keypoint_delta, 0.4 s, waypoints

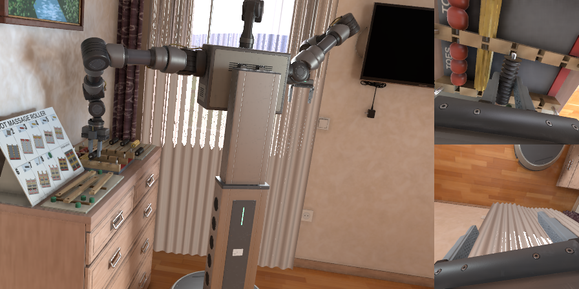R 485 254 2246, 0 100 0, -96 0 -26, 110. L -492 539 1773, 0 100 0, 99 0 -10, 27. Base. Camera 601, 3 24 97, 99 -11 0

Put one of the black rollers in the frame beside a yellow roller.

R500500500 L500521500474500503526500498 B500500500
